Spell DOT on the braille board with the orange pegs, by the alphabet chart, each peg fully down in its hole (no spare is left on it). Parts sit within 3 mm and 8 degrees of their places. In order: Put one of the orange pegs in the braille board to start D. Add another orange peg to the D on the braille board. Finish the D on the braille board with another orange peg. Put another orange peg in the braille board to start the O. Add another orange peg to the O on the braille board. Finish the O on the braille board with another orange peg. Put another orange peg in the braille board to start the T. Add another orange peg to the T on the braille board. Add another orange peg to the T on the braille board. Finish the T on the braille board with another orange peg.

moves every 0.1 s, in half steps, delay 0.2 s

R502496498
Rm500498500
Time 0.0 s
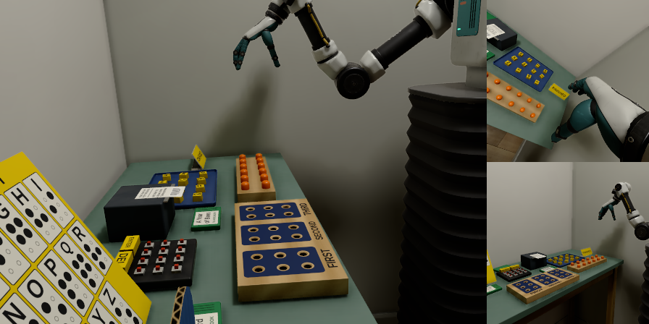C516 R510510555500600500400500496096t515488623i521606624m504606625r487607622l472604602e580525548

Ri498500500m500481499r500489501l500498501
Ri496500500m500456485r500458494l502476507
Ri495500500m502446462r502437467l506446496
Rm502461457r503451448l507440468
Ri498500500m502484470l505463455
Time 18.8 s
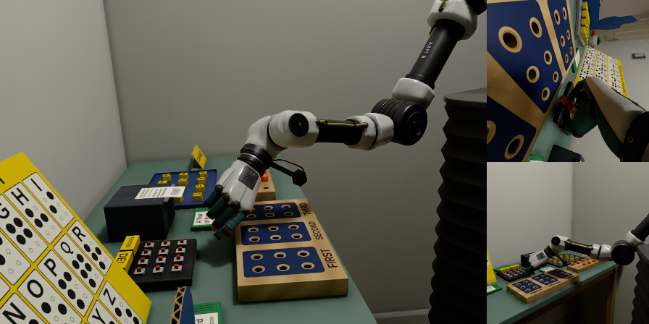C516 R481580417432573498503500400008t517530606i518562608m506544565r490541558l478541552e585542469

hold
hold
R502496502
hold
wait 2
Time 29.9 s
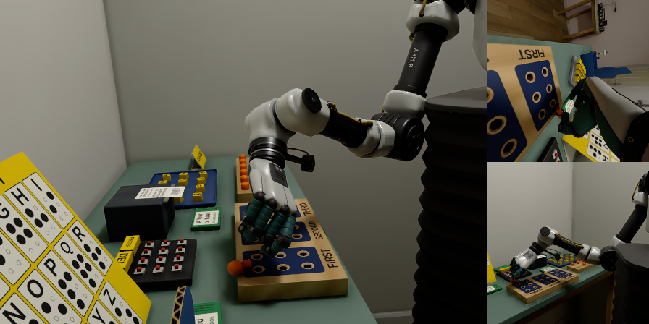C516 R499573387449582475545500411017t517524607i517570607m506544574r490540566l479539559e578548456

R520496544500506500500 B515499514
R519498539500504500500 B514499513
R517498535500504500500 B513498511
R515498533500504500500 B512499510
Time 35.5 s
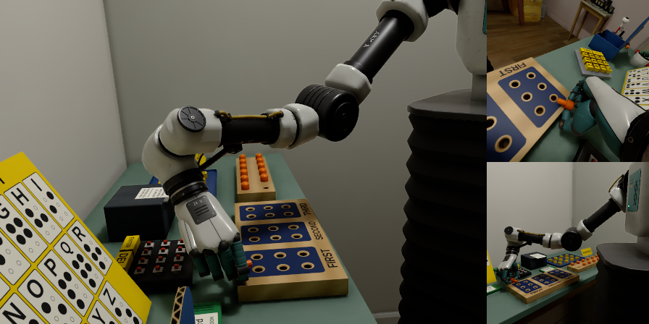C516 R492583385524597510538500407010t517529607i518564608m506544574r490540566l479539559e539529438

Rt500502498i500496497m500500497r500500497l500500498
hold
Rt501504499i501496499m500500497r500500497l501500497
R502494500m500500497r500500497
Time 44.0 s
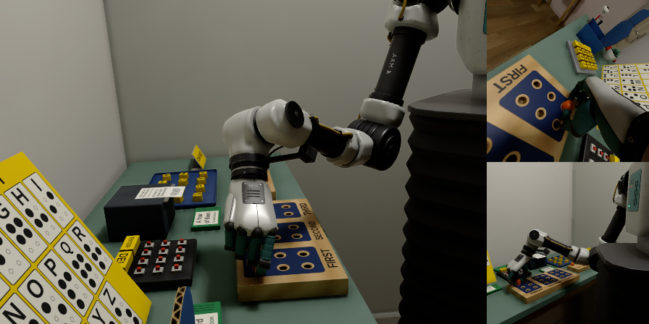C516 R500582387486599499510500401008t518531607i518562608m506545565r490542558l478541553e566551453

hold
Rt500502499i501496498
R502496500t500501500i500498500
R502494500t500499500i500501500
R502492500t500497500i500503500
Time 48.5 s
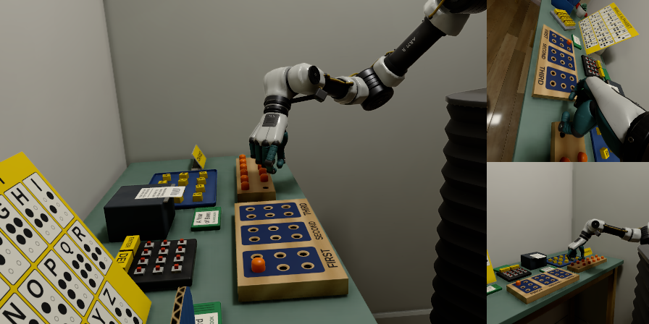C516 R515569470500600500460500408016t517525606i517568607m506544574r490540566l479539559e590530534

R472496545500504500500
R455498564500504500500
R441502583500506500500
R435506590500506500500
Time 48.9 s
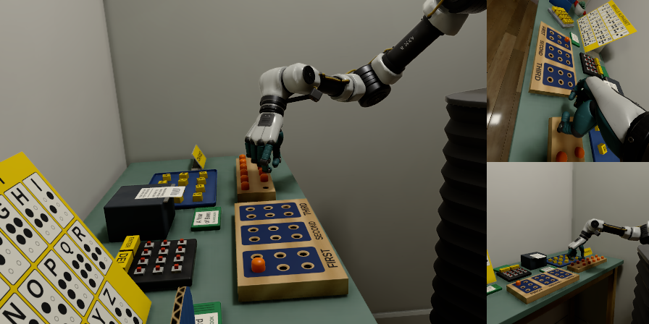C516 R512569474500600500459500409016t517525606i517568607m506544574r490540566l479539559e589527536

R443520583500506500500
R455534566500506502500
R475538538
R491530515
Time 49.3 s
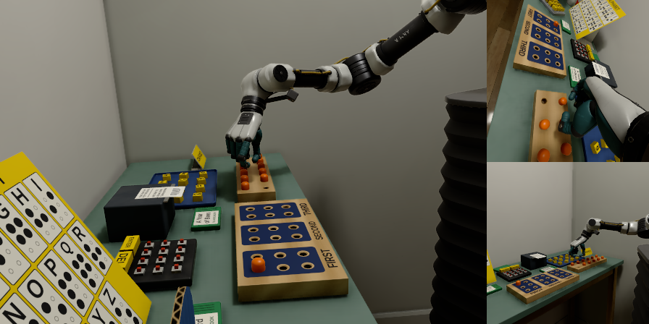C516 R499571491500600500455500411016t517525606i517568607m506544574r490540566l479539559e583520539

R500514502502502500500
R502504498
hold
hold
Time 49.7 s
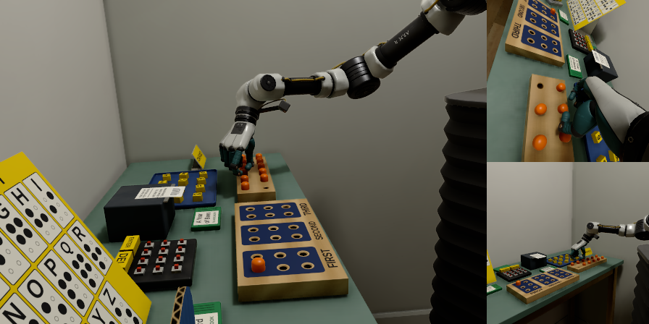C516 R496578497500600500453500412016t517525606i517568607m506544574r490540566l479539559e583522536

R502496500
R502502500
R504510500
R504518500
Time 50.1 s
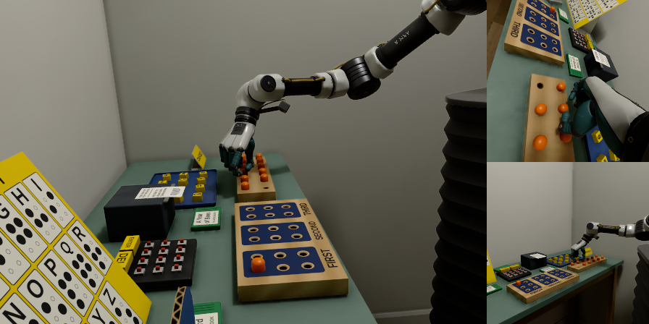C516 R496578497500600500453500412016t517525606i517568607m506544574r490540566l479539559e583522536

R504520500
R502516500
R502510498
R500504498
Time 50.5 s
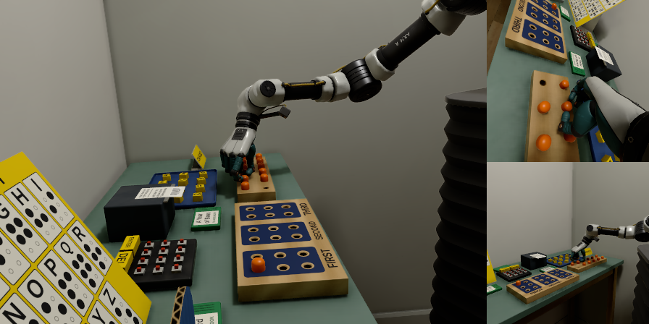C516 R496582497500600500453500412016t517525606i517568607m506544574r490540566l479539559e583524535

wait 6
R502496500
hold
hold
hold
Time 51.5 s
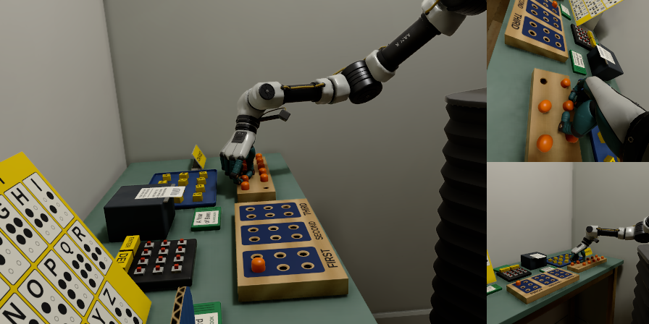C516 R496584497500600500453500412016t517525606i517568607m506544574r490540566l479539559e583525533

Rt501505500i501496500
hold
Ri500496500
Ri500496500
Ri500499500
Rt499499499i500499499m500500499
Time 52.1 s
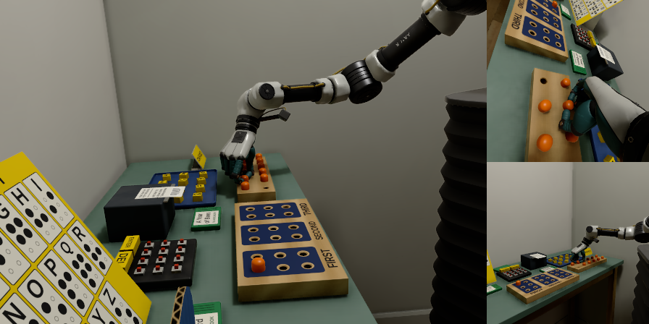C516 R496584497500600500453500412010t518530606i518564607m506544574r490540566l479539559e583525533

Rt500501499i501498499m500500497r500500497l500500497
Rl501500497
R502492498t500503499i500496499m500500497r500500497
R504486498i500496499m500500497r500500497l501501498
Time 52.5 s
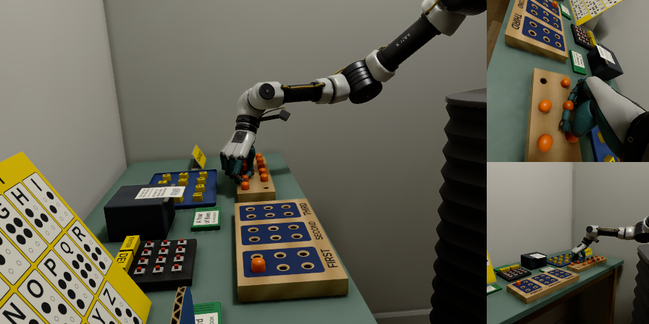C516 R496584497500600500453500412009t517529606i518563607m506544573r490540565l479539559e583525533

R504472500t500503499m500500497l500500498
R502458500m500500497r500500497l500500498
R499446490i501496499m500500497l500500498
R498444472m500500497r500501498l500501498
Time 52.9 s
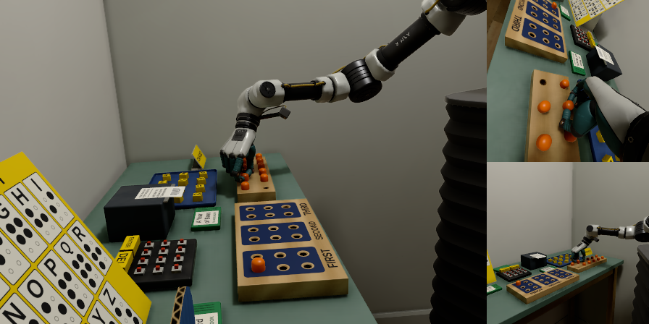C516 R496581497500600500453500412008t518531606i518563607m506544569r490540561l479540555e583524535

R497452442
R496468410
R499482390500502500500m500501499r499501499l500501499
R502490379
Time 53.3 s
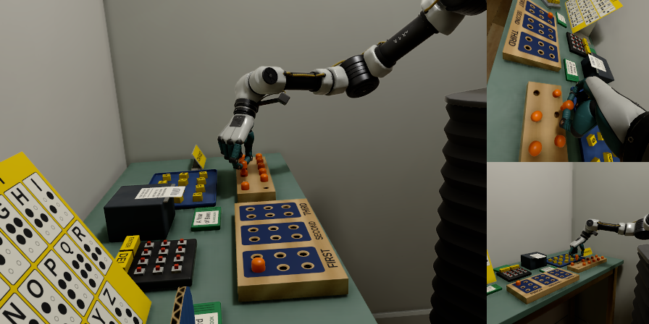C516 R495571492500600500453500412007t518531606i518563608m507544565r490541559l479540553e581522535

R506494379500502500500
R510496381500502500500
R510496383500504502500
R512496381
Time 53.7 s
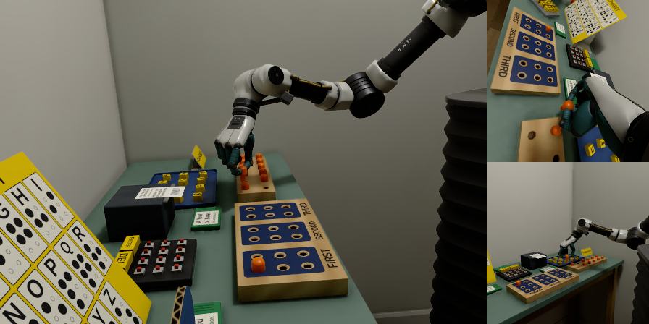C516 R495570469500600500452500412008t518531606i518563608m506545564r490541558l478541552e579534516

R512496381500502500500
R510496381500502500500
R508496381
R510498383500502502500
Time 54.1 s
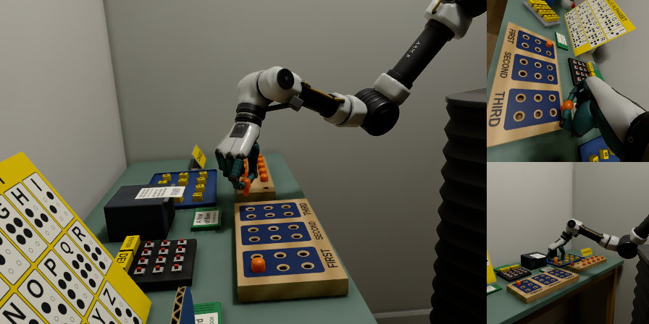C516 R497569445500600500450500413008t518531606i518563608m506545564r490541558l478541552e580541492

R510498381500504502500
R510498381
R509498389500502500500
R510502399500502500500
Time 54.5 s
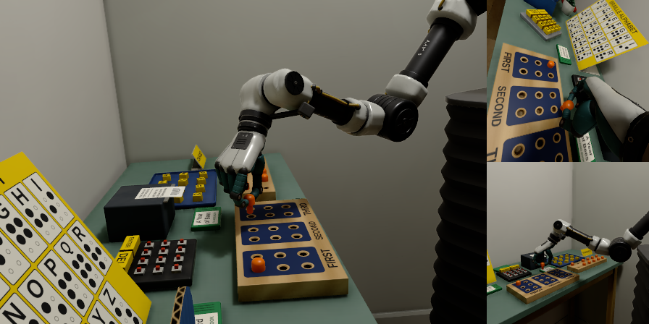C516 R498570421500600500448500414008t518531606i518563608m506545564r490541558l478541552e581539469

R507506421
R508508449
R506508475
hold
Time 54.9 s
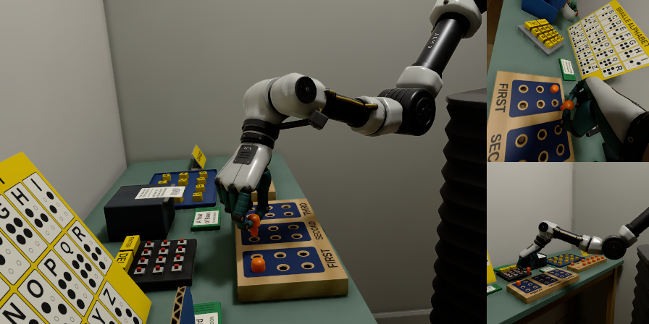C516 R500571400500600500447500415008t518531606i518563608m506545564r490541558l478541552e582533453

hold
hold
R502506498
R502518498
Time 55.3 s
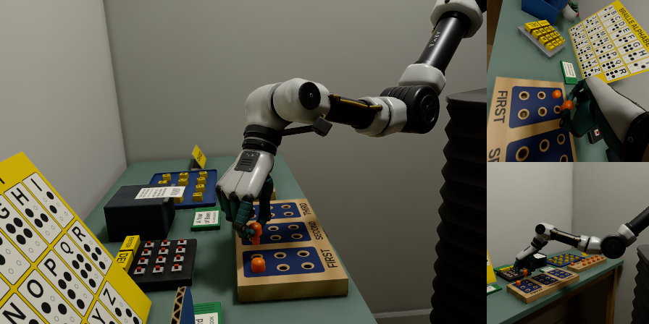C516 R500572397500600500447500415008t518531606i518563608m506545564r490541558l478541552e583533451

R502524498t501502500i501495498r500501499
R502524500
R502520500
R504518500
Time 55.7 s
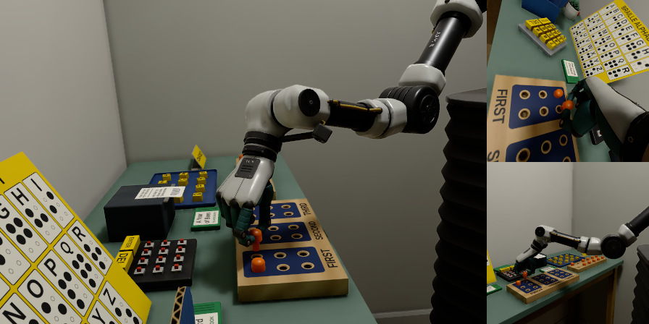C516 R500576397500600500447500415008t518531606i518563608m506545564r490542558l478541552e583533451

hold
hold
hold
hold
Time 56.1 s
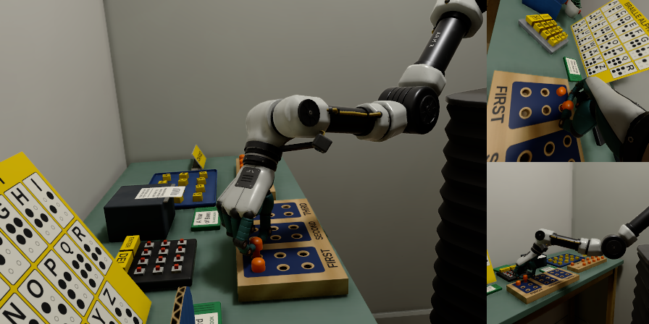C516 R500579397500600500447500415008t518530607i519562608m506545564r490542557l478541552e583533451

R502496500
R502500500
R502508500
R504514500
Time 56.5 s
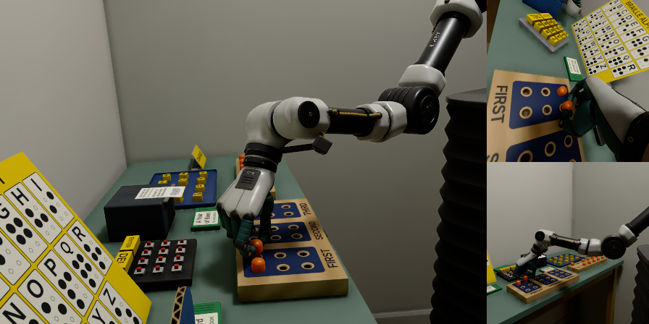C516 R500580397500600500447500415008t518530607i519562608m506545564r490542557l478541552e583533451

R504514500
R504510500
hold
hold
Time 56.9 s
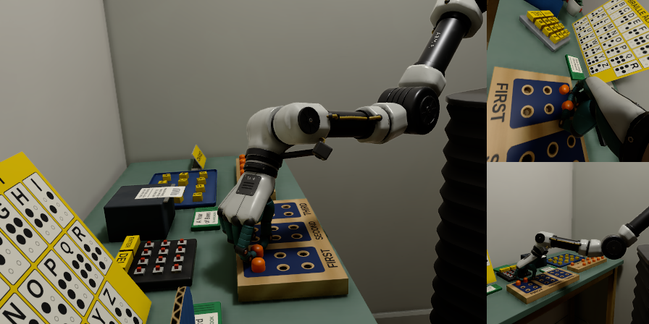C516 R500583397500600500447500415008t518530607i519562608m506545564r490542557l478541552e583533451

Rt500502499i500497499
R502498500t500501500i500499500
R502496500t500499500i500501500
R502494500t500496501i500503500
R502488500t500494501i500505500
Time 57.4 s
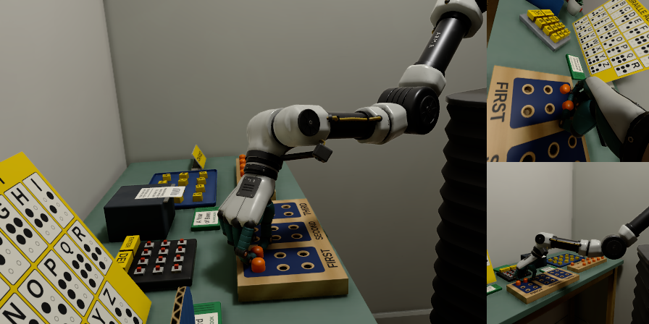C516 R500583397500600500447500415008t518530607i518562608m506545564r490542557l478541552e583533451

R502482500t500496500
R504466500t499499499i499503500m500499504r500498502l500499502
R504456504m500499506r500499504l500499504
R502454522m500499507l500499503
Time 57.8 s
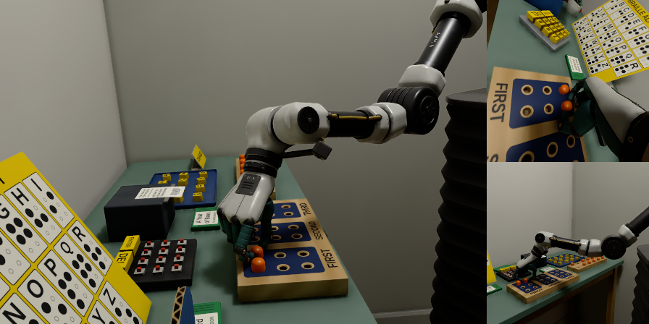C516 R500582397500600500447500415016t518525607i518567608m506545564r490542557l478541552e583533451

R500464546500498500500m500500505r500500502
R497476579500496500500m500500504r500500502l501500502
R496486601500494500500r500500502
R496492615500492500500r500500502
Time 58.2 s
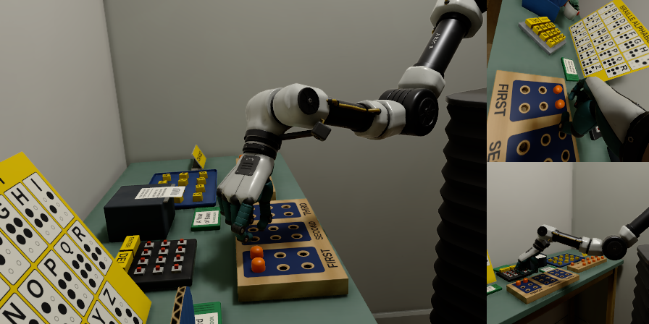C516 R500574401500600500447500415016t517525607i517568608m506544572r490541561l478540555e583535454

R498494615500492500500r500500502l500500502
R498496615500492500500r500500502
R498496617500490498500r500500502
R498496617500490498500
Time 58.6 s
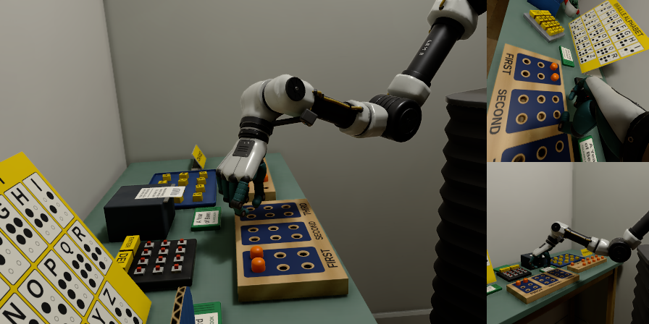C516 R499572423499600500452500413016t517525606i517568608m506544574r490541564l478540558e582540471

R496496615500490500500r500499501l501499501
R496498615500492500500
R496498615500492500500
R498500617500490500500
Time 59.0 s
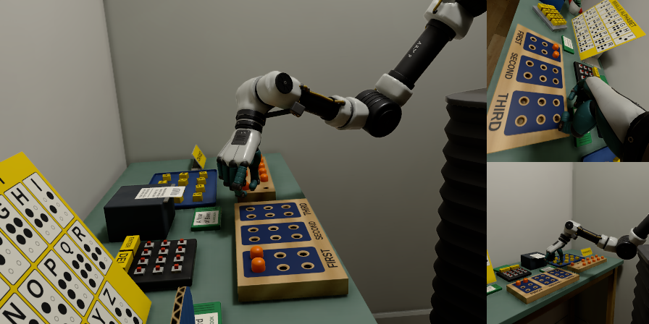C516 R498572447500600500458500409016t517525606i517568608m506544574r490541566l478540559e579540494

R497500613500490500500
R499508602500492500500
R499514586500494500500
R501520556500496500500
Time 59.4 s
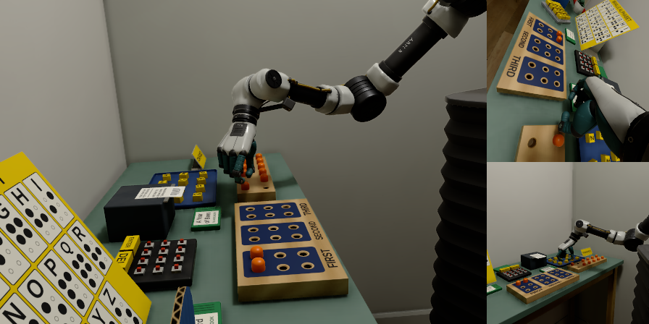C516 R496573470499600500464500407016t517525606i517568608m506544574r490540566l479539560e579533516

R502520528
R502512506502498500500
hold
hold
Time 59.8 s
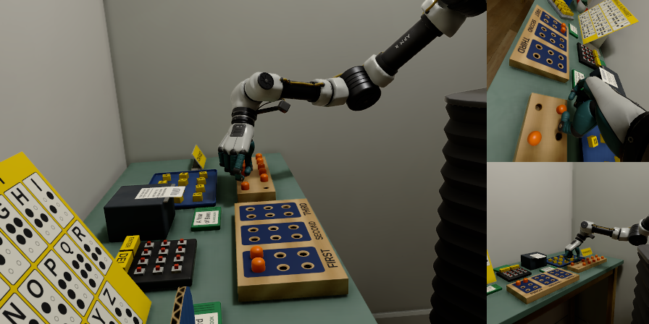C516 R496577483500600500466499406016t517525606i517568608m506544574r490540566l479539560e579528525

R502496500500500500500
hold
hold
R502506500
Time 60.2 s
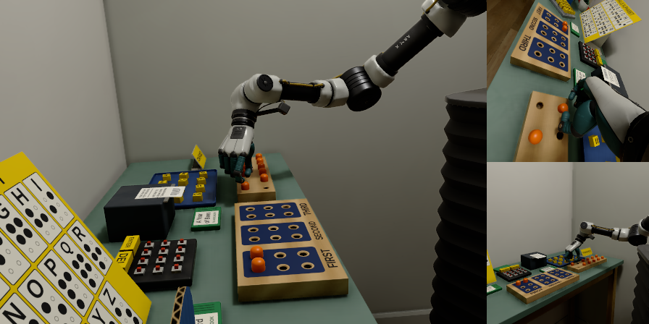C516 R496578483500600500467500406016t517525606i517568608m506544574r490540566l479539560e579529525

R502516500
R504522498
R504520498
R502516498
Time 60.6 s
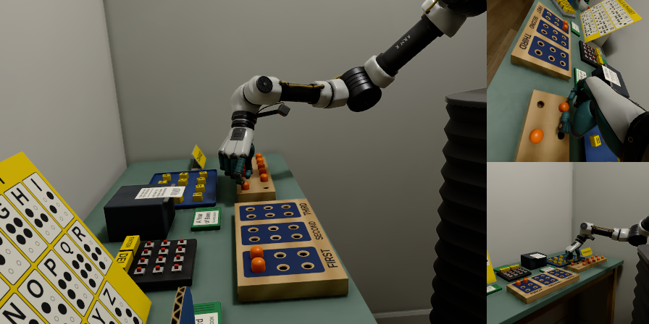C516 R496580484500600500467500406016t517525606i517568608m506544574r490540566l479539560e579529524

R502510500
hold
hold
hold
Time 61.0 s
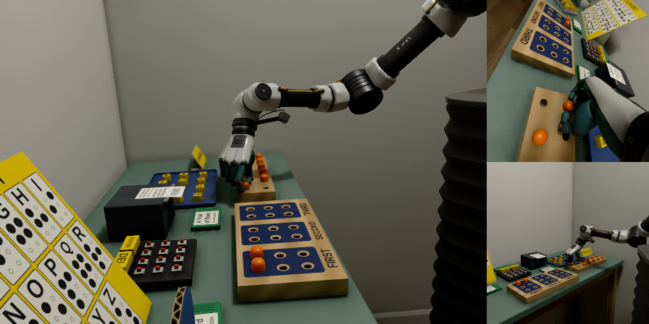C516 R496584483500600500467500406016t517525606i517568608m506544574r490540566l479539560e579531522

Rt500505500i500495500
hold
Ri500495500
Rt500502500i500496500
Rt500497499i500499499
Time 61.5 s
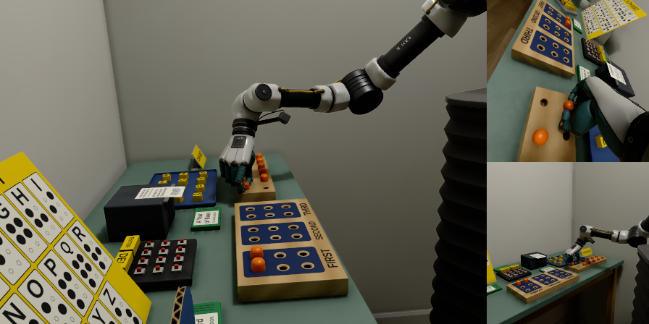C516 R496584483500600500467500406010t517529607i518564608m507544574r490540566l479539560e580531522

Rt500500499i500497498m500500499r500500499l500500499
Rt500502498m500500497r500500497l500500497
R502490498i501496499l501500497
R502482498t501503499i501496499m500500497r500500497
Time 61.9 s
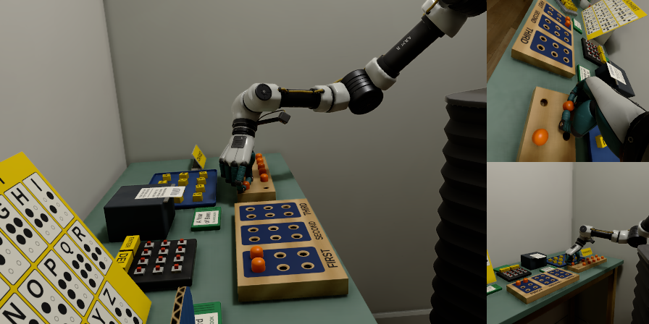C516 R496584483500600500467500406009t517528606i518562607m507544573r490540565l479539559e580531522

R502464500i501495499m500500497r500500497l501501497
R504450498m500500497
R504444482m500500497r500500497l500500498
R509450459500498500500t499502499m500500497r500501498l500501498
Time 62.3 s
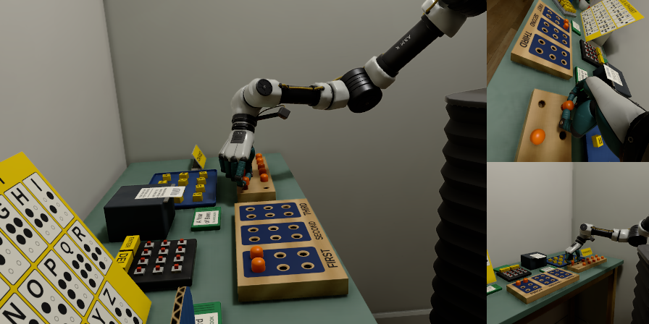C516 R496579484500600500467500406008t518530606i518562608m507544569r490540561l479540555e579530524

R512462427500496500500
R516476402500494500500m500501498r500501498
R520486384500494498500
R520492382500494500500
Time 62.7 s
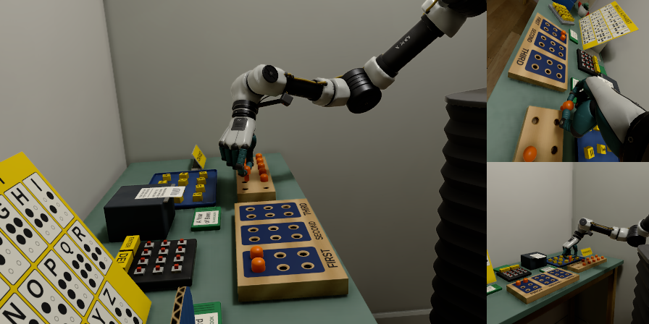C516 R498571474500600500469500405007t518531606i518562608m507544566r490541559l479541553e578530522

R520496382500492500500m500500499r499501499
R520496384500492500500
R522496382500492500500
R522496382500492500500
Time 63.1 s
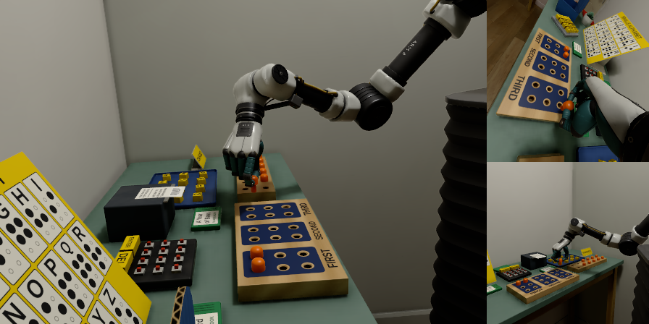C516 R501570450500600500474500404008t518531606i518562608m507545565r490541558l479541553e578538502

R522496382500492502500
R522496382500492502500
R522498384500492500500
R520498386500492500500
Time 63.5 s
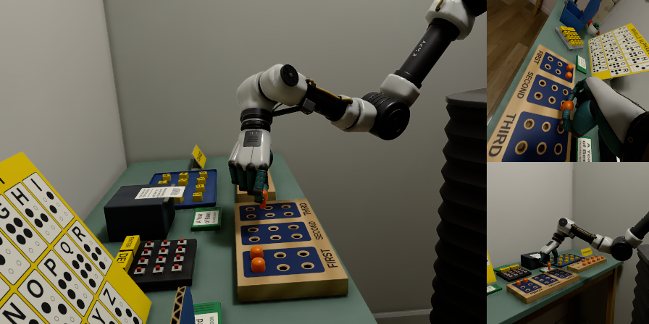C516 R505570426500600500479500402008t518531606i518562608m507545564r490542557l479541553e579540479

R519502396500492500500
R519504410500494502500
R513508437500496502500
R509508463
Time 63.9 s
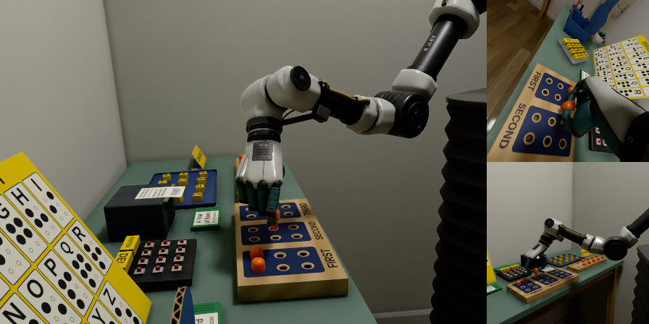C516 R509571404500600500485501401008t518531606i518562608m507545564r490542557l479541553e581536459

R505506486
hold
hold
hold
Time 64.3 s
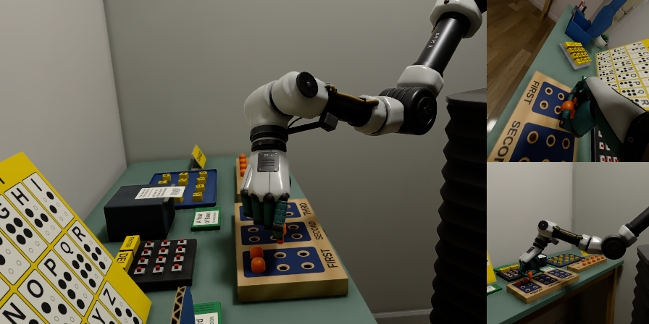C516 R510573397500600501486501401008t518531606i518562608m507545564r490542557l479541553e582534453

R502504498
R502514498
R502522500
R502522502
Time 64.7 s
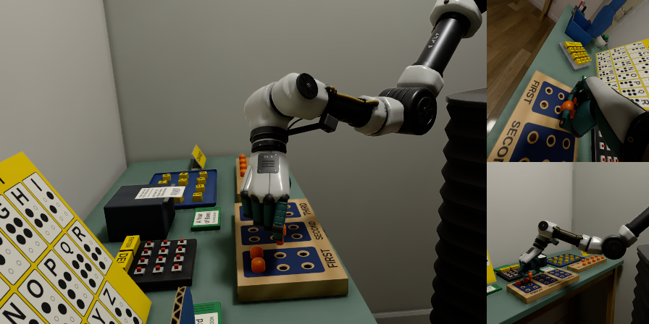C516 R510574397500600500486500401008t518531606i518562608m507545564r490542557l479541553e582534453

R502518500
R504514500
R504508500
hold
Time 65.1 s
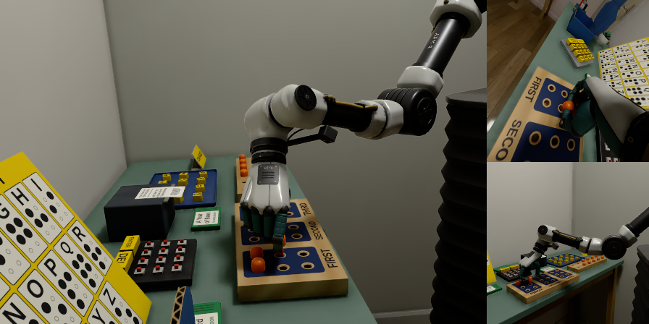C516 R510578397500600500486500401008t518531606i518562608m507545564r490542557l479541553e583534453

hold
hold
R502504500
R502514500
R502516500
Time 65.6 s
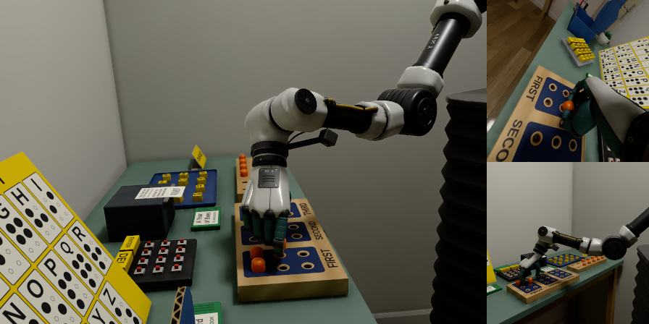C516 R510579397500600500486500401008t518531606i518562608m507545564r490542557l479541553e583534453

R502512500
R502504500
Ri501495497r500501500
R504498500
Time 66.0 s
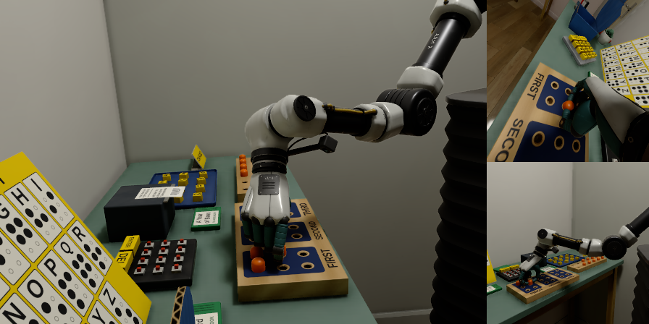C516 R510583397500600500486500401008t518531606i518562608m507545564r490542557l479541553e583534454

hold
hold
hold
R502494500t500501500i501496498
